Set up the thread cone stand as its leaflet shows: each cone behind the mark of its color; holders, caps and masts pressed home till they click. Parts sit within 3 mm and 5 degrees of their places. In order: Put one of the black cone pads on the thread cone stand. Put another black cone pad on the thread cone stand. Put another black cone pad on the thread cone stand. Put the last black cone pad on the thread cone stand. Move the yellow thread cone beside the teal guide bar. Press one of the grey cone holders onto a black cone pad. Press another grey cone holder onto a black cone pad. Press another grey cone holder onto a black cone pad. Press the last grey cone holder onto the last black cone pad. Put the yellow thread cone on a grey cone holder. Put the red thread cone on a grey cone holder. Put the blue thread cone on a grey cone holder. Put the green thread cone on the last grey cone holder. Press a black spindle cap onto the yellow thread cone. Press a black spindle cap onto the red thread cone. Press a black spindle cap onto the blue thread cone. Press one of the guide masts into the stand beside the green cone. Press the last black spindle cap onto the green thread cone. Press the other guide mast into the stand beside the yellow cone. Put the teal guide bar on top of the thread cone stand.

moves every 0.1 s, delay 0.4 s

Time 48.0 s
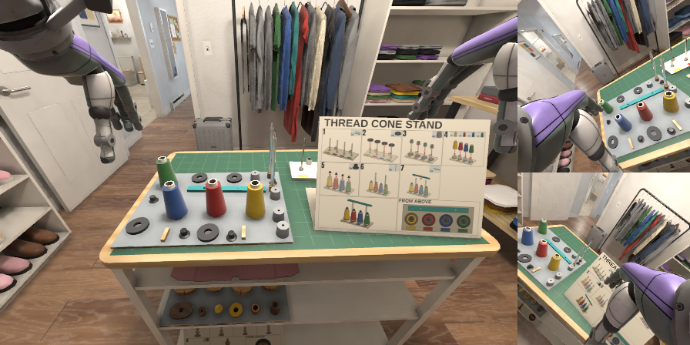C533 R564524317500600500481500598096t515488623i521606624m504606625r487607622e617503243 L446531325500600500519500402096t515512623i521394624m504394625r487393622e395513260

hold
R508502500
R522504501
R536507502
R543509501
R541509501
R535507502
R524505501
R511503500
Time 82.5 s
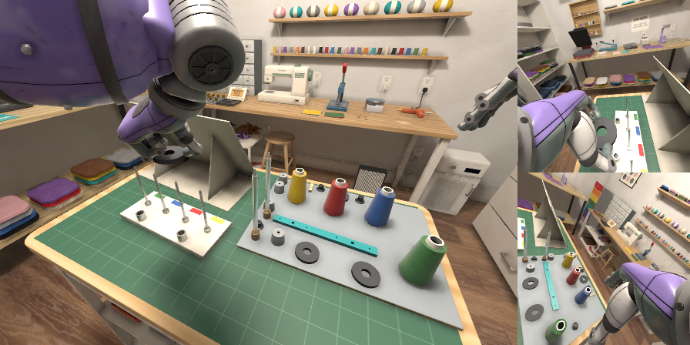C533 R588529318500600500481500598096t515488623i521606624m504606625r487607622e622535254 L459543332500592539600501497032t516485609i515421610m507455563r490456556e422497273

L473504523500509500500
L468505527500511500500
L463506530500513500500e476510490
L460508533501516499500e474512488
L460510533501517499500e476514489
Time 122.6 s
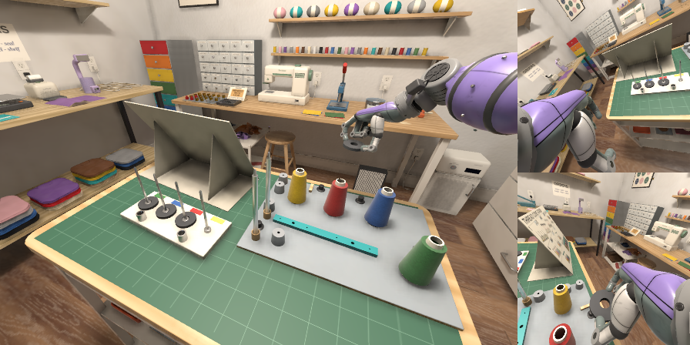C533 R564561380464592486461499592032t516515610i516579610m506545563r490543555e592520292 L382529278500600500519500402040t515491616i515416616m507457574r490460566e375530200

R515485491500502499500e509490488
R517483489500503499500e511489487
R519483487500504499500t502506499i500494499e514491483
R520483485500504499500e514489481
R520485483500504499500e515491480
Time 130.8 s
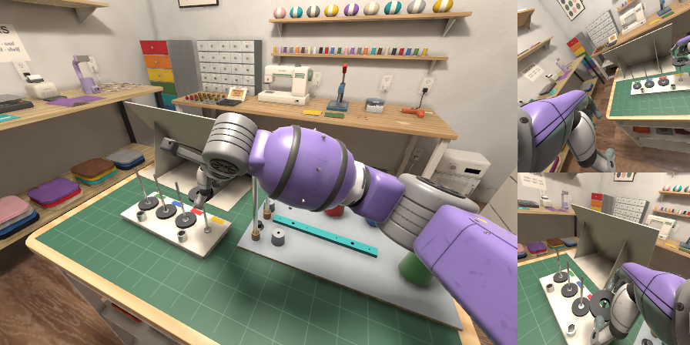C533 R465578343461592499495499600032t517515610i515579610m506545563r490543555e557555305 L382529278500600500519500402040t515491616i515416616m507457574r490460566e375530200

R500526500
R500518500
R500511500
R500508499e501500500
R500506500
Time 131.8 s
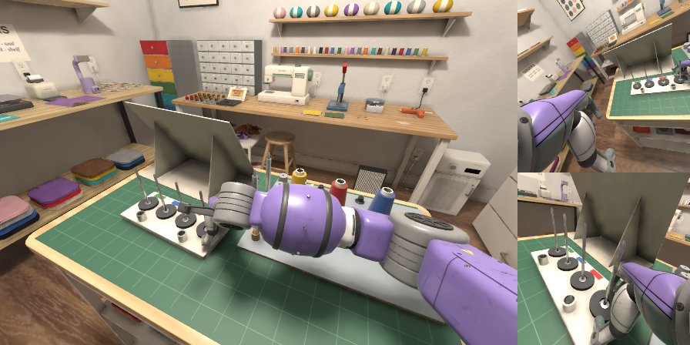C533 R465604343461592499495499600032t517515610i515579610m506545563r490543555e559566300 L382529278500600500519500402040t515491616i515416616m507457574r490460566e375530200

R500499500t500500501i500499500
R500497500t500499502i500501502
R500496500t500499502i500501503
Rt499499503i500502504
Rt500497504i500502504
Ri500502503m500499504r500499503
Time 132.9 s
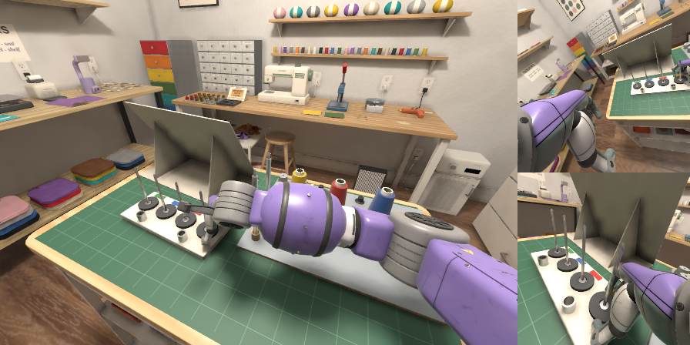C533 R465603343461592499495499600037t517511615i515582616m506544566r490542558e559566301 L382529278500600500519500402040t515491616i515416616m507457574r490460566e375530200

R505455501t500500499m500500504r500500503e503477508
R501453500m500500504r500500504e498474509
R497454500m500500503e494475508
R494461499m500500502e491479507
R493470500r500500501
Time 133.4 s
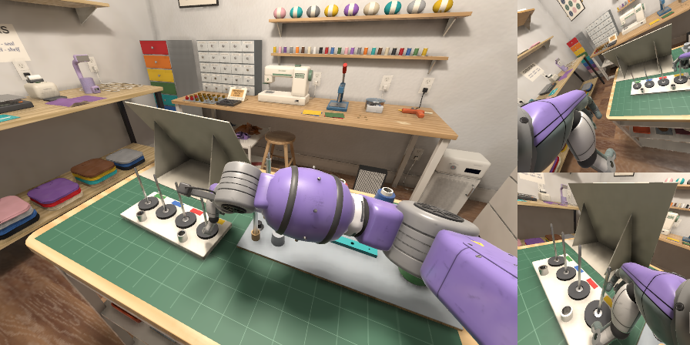C533 R467591343461592499495499600040t515509616i515584617m506543570r490541562e560562302 L382529278500600500519500402040t515491616i515416616m507457574r490460566e375530200

R495483500
hold
hold
hold
hold
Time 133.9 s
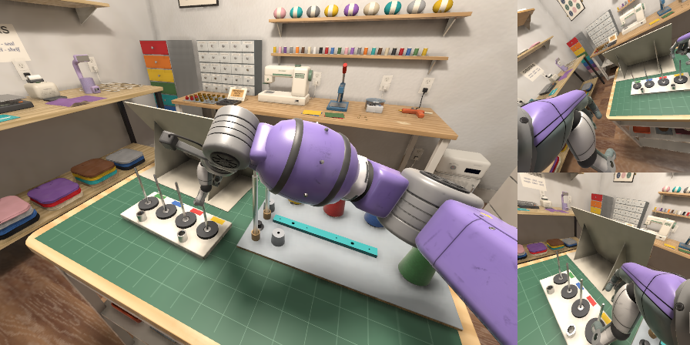C533 R465571343461592499495499600040t515509615i515584617m506543574r490541566e557551306 L382529278500600500519500402040t515491616i515416616m507457574r490460566e375530200

hold
Rt500498502i500503503m500500504
Rt501492506i503510507m499505522
Rt501485508i504513508m499527543
Rt496483505i505516504m500552544
Rt501489502i506510501m501554526
Rt501494499i505505499m501533505
Rm501515499
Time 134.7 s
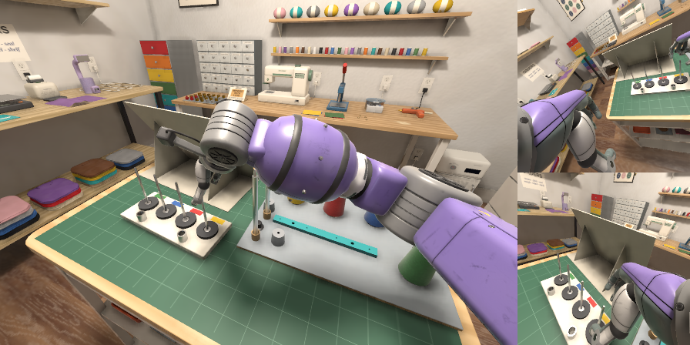C533 R465571343461592499495499600050t516503620i517592622m505545590r490541566e556550306 L382529278500600500519500402040t515491616i515416616m507457574r490460566e375530200

hold
Rt499499500
Rm500501500
hold
hold
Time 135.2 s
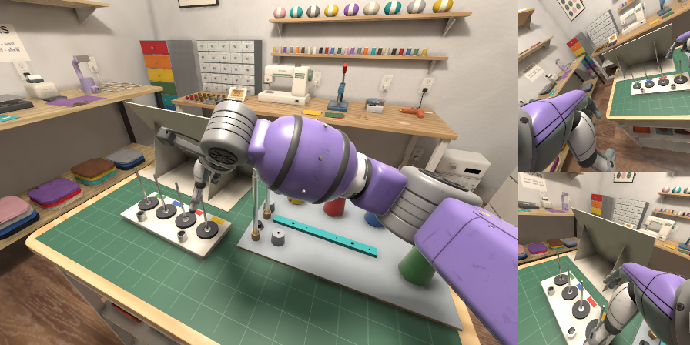C533 R465571343461592499495499600096t516488623i524606624m506604625r490541566e556550306 L382529278500600500519500402040t515491616i515416616m507457574r490460566e375530200

R508487501t500503501i500493501m500497500
R517474502t500508501i500487501m500491500
R525465504500500499500t500511501i500485501m500488500
R531462507500500498500t500511500i500487500m500488500
R537463511500500497500t500512500i500494500m500488500e522476498
R541469513499499496500t500506500i500496500m500495500
R545476517499499496500t500507500i500498500m500495500
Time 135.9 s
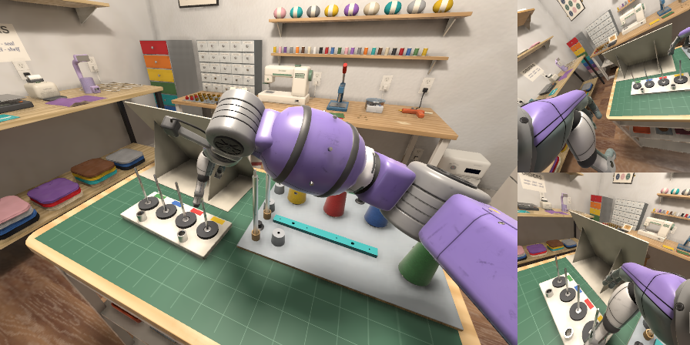C533 R469564344461592499495499600089t515493624i524595625m506599625r490541566e561546306 L382529278500600500519500402040t515491616i515416616m507457574r490460566e375530200

R546484520500500496500i500497500m500499500
R548492524500500495500t501508500i500495500m500496500r500500498
R549499525500500495500t500501500i500499500m500499500r500499500
R547507526500500495500i500501500m500499500r500500501e523498490
R546512527500500495500
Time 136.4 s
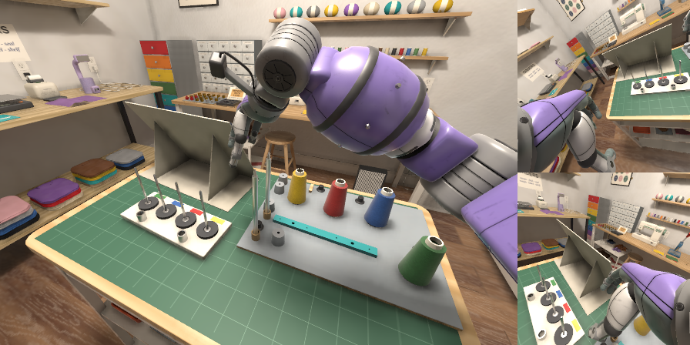C533 R491548351466594498494500600063t515507624i524585625m506586625r490541566e573537304 L382529278500600500519500402040t515491616i515416616m507457574r490460566e375530200

R544516527501500495500
R542520526501500495500i500501500
R538525525500500496500
R531530522500500497500
R521534518501500497500
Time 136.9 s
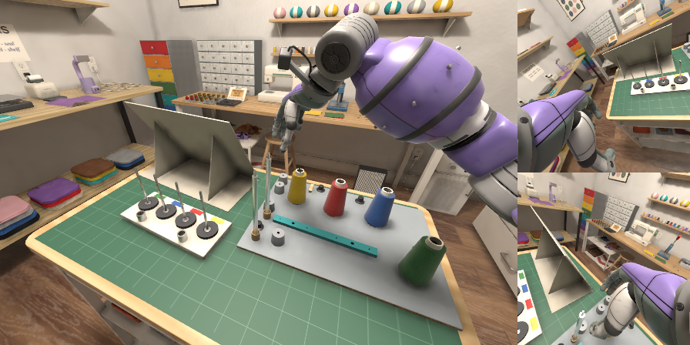C533 R514549363474597498494500600059t515510624i524583625m506585625r490540566e583536300 L382529278500600500519500402040t515491616i515416616m507457574r490460566e375530200

R509533512501500497500
R500528506
R496522502
R496512500
hold
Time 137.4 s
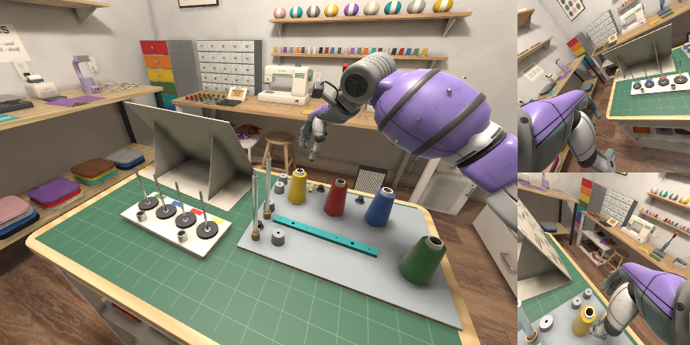C533 R532563375481598498493500600060t515509624i524584625m506585625r490541566e588542296 L382529278500600500519500402040t515491616i515416616m507457574r490460566e375530200

hold
hold
hold
R496508500e500500500
R493517499
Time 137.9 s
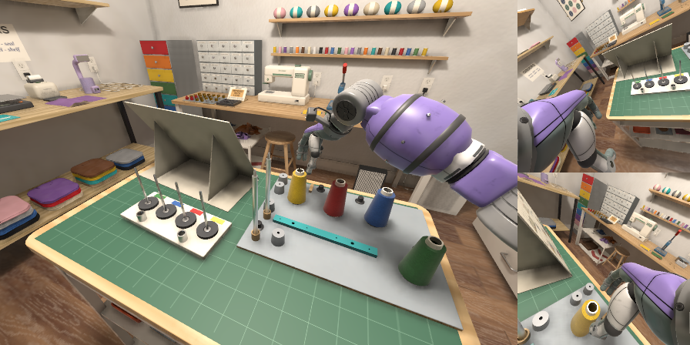C533 R531572377482598499493500600060t515509624i524584625m506585625r490541566e587546296 L382529278500600500519500402040t515491616i515416616m507457574r490460566e375530200

R492524499
R495525499t500503500i500497500m500497500
R497522500t500509500i500491500m500492500
R500516500t500512500i500488500m500488500
R500509500t500511500i500488500m500488500
R500504500t500510500i500488500m500488500
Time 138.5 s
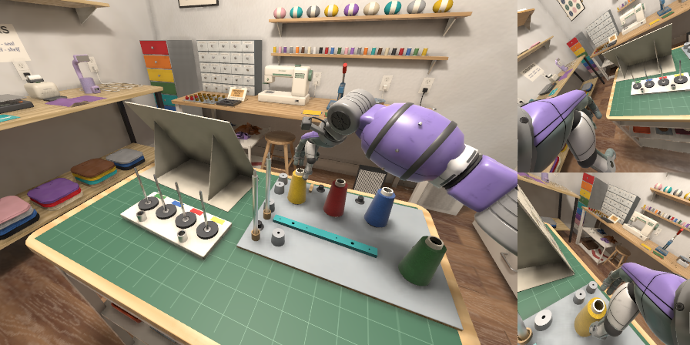C533 R529580376482598499493500600060t515509624i524584625m506584625r490541566e587549296 L382529278500600500519500402040t515491616i515416616m507457574r490460566e375530200

Rt500502499i499498499m500499499
Rt501514497i499495498m500495497r500500497
Rt502526493i498491497m500491496
Rt503528492i498488497m500488496r500500497
Rt503528492i498486497m500486496r500500497
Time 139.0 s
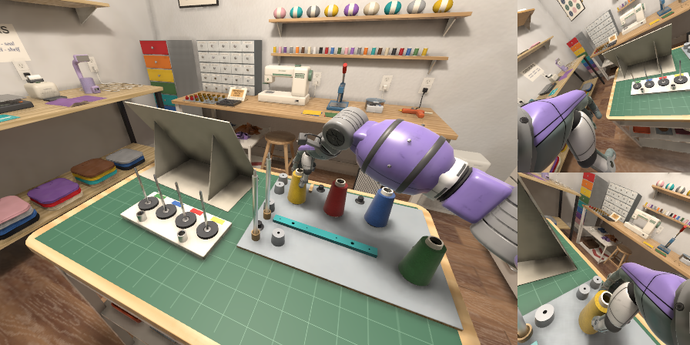C533 R528585377482598499494500600038t515519625i525571626m506572626r490541566e586551295 L382529278500600500519500402040t515491616i515416616m507457574r490460566e375530200

Ri498485497
R501499500r500500497
R501491500r500501497
R501482498
R503476492r500501497
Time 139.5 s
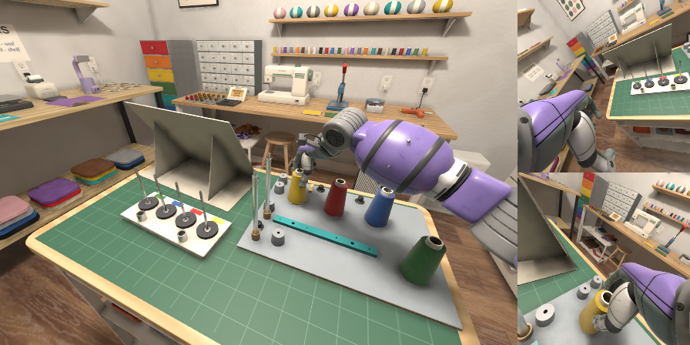C533 R528585376482598499494500600036t515521624i524572625m506572625r490541562e587551295 L382529278500600500519500402040t515491616i515416616m507457574r490460566e375530200

R506477484
R510480473
R515485463500498500500r500501499e529492480
R518491456499497500500e535491473
R520494453499496500500
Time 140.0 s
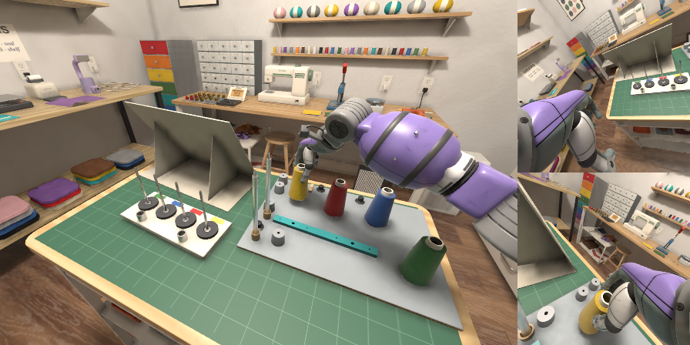C533 R529579375482598499494500600036t515521624i524571625m506572625r490542558e588549295 L382529278500600500519500402040t515491616i515416616m507457574r490460566e375530200

R519498452499496500500
R519499452499495500500
R519502451499495500500
R520504452499496500500
R519507453499496501500
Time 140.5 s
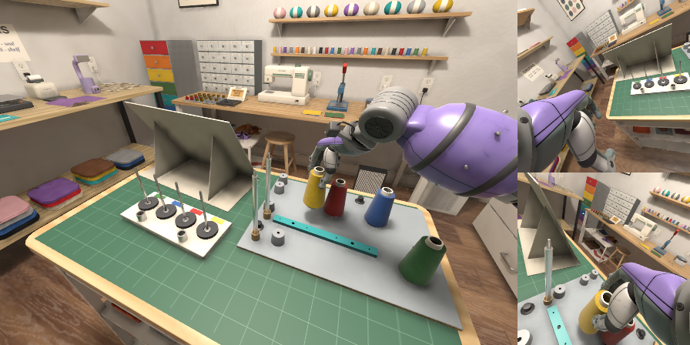C533 R537572356483598499490500600036t515521624i524571625m506572625r490543556e603545284 L382529278500600500519500402040t515491616i515416616m507457574r490460566e375530200

R518510455499496501500
R515513461499497500500
R511516472499498500500
R507517484
R504517492499499500500
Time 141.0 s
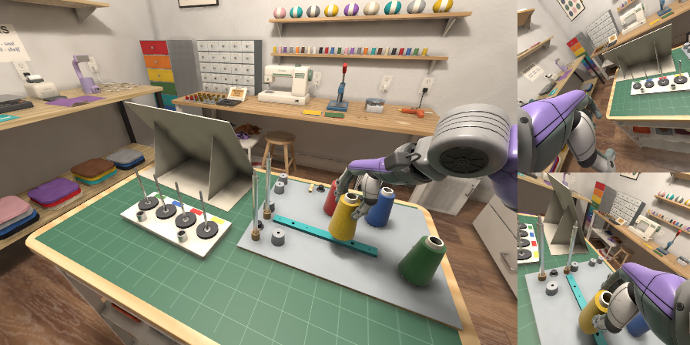C533 R547574330483598497483500599036t515521624i524571625m506572625r490543556e619538261 L382529278500600500519500402040t515491616i515416616m507457574r490460566e375530200

R501512497
R500507499
R500504500
R500504500
R500504500
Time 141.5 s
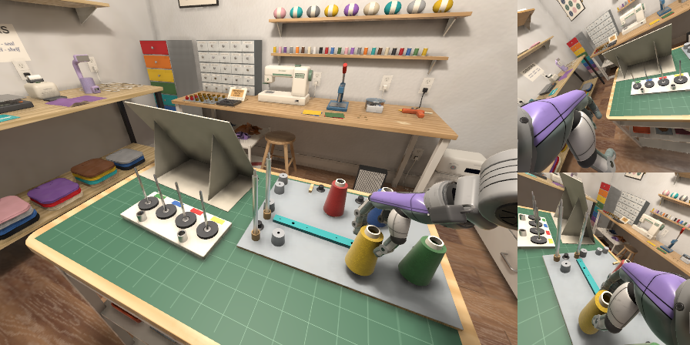C533 R552583317483598496479501598036t515521624i524571625m506572625r490543556e623530246 L382529278500600500519500402040t515491616i515416616m507457574r490460566e375530200

R500503500
R500502500
hold
hold
R500500500t501515497i499493498m500493498
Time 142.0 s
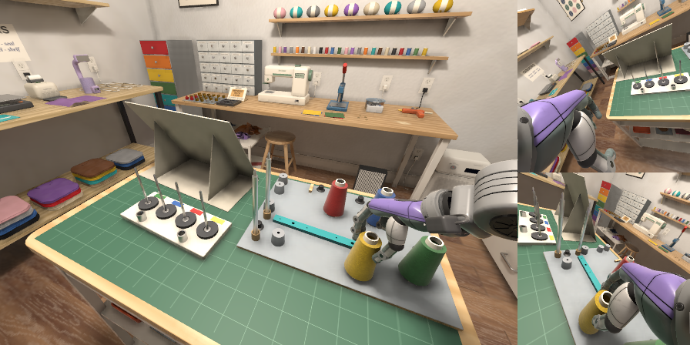C533 R552585317483598496479501598036t515521624i524571625m506572625r490543556e623531246 L382529278500600500519500402040t515491616i515416616m507457574r490460566e375530200

R500499500t499500500i500499500m500499500
Rt500499500i500501500m500501500
Rt500499500i500502500m500502500
Rt500499500i500502500m500502500
Rt500498500i500503500m500503500
Rt501493500i500508500m500508500r500499504
Ri499508500r500498506
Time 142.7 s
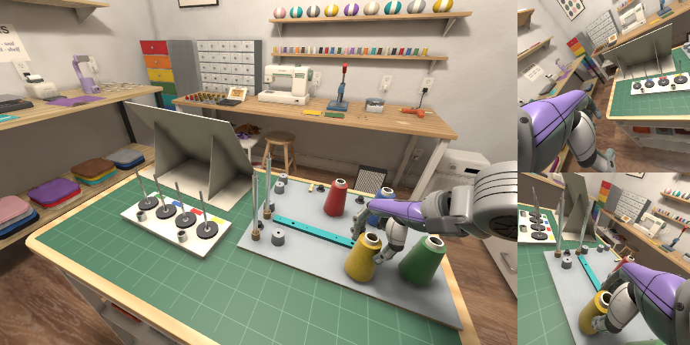C533 R553585317483598496479501598041t515518624i524573625m506574625r490543556e623531246 L382529278500600500519500402040t515491616i515416616m507457574r490460566e375530200

Rr500498507
Rr500499505
R500499500r500499504
R500492500
R500485500r500500501
R500483500
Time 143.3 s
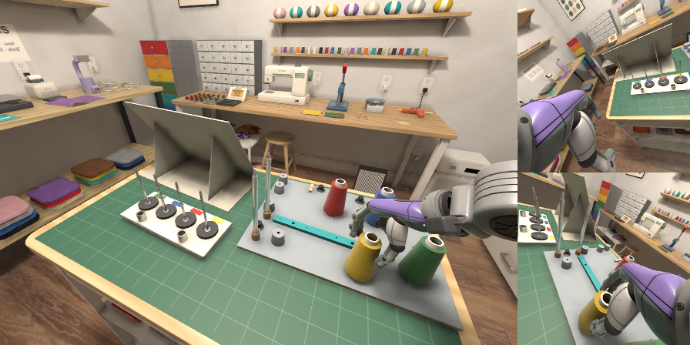C533 R552585317483598496479501598055t515511624i524582626m506582625r490541562e623531246 L382529278500600500519500402040t515491616i515416616m507457574r490460566e375530200

R500484500
R500490500
hold
hold
hold
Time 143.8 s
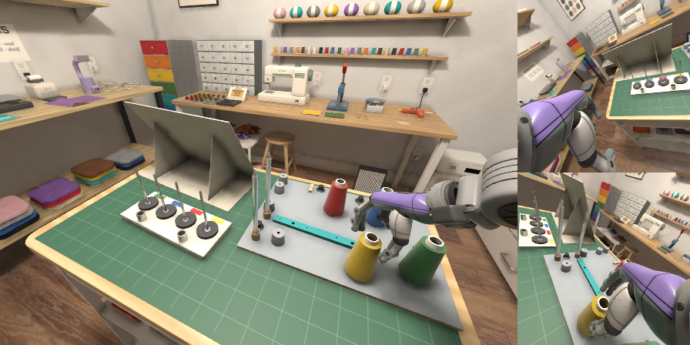C533 R552579317483598496479501598057t515511624i523582625m506582625r490540566e624530246 L382529278500600500519500402040t515491616i515416616m507457574r490460566e375530200

Ri500501500m500499500
Rt499495501i498507501m499488495
Rt499487501i495515501m498470480
Rt500481499i494516499m499466462
Rt500483498i494515497m501477461
hold
Rt500496499m501497490
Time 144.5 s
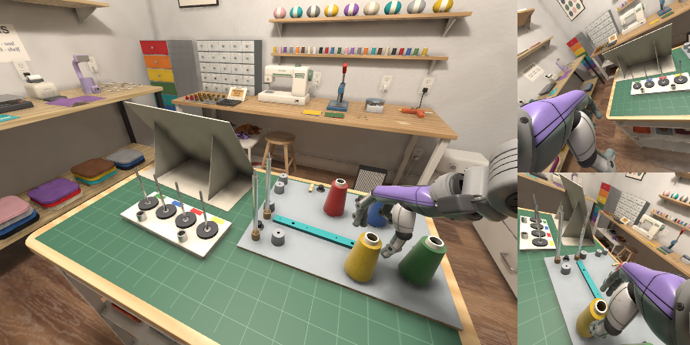C533 R552577317483598496479501598058t515507625i522587626m506574622r490540566e623530246 L382529278500600500519500402040t515491616i515416616m507457574r490460566e375530200

Rm501499494
Rm500500495
R498495503t500505501i500495501m500501497
R494487507t500511502i500489502
R489483515500500501500t500512501i500488501
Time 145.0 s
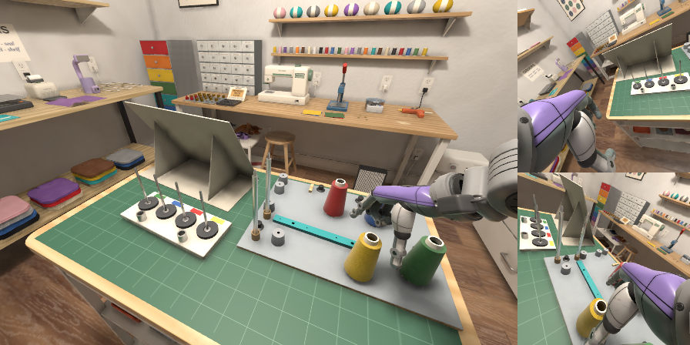C533 R552577317483598496479501598071t515488623i515606624m506543579r490540566e623530246 L382529278500600500519500402040t515491616i515416616m507457574r490460566e375530200

R486486527t500512500i500493499
R482492539500499502500t500510499e485520543
R481499546500499503500t500511500i500494499
R480502551500500504500t500512500i500489500
R481507551499500505500t500505500i500488500
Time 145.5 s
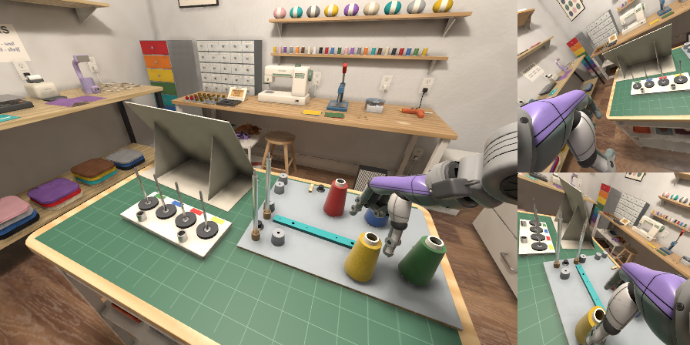C533 R549572322482598496479501598053t515500625i515591627m506544574r490540566e621535255 L382529278500600500519500402040t515491616i515416616m507457574r490460566e375530200

R482509552499500505500t500503500i500495500
R483511552500500505500t500502500i500497500
R483512551500500505500
R482513551500500505500t500502500i500495500e467508530
R481515551500500505500t501510499i501488498m500500497r500500498
